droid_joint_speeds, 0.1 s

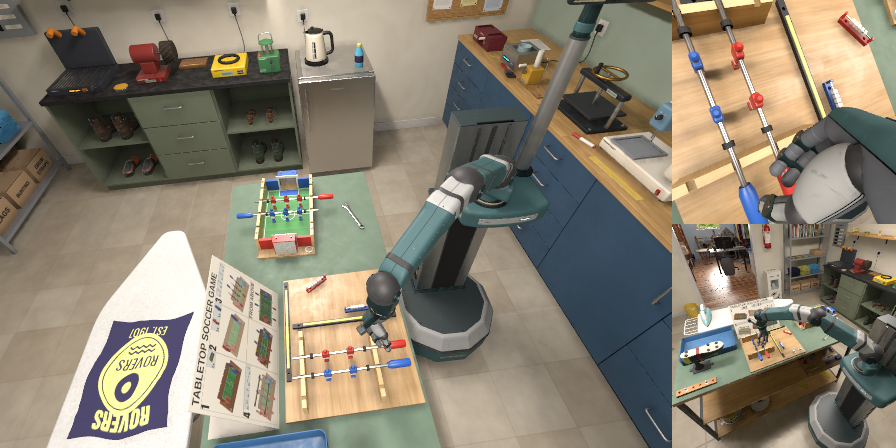R joints 46 57 49 75 106, 544 -465 151, 51 31 -80, -72 -36 -59, 20, tips 15 30 124, 21 65 125, 4 64 125. Torso joints 680. Base. Camera 916 -587 1053, -68 3 -74, 9 100 -4

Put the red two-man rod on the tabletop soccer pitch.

[0.12, 0.09, -0.07, -0.07, 0.72, 0.73, 0.000, 0.000, 0.000, 0.000, 0.000, 0.000, 0.000, 0.000, 0.000, 0.000, -0.001, 0.000, -0.01]
